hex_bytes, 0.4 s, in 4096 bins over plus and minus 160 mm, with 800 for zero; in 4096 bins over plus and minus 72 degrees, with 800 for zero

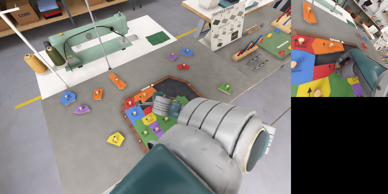R 58 667 342, 0 100 -1, 5 1 100, 4, tips 16 37 124, 24 57 126, 6 54 124, -10 43 56, -22 42 51. Base. Head -44 59. Camera 698, 0 86 51, 100 0 0

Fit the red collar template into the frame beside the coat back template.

7FC7FB7C3800800800D6B7E172D82C81D8E182E7FF86E80E8017F181B7FE7F380D800800800800800
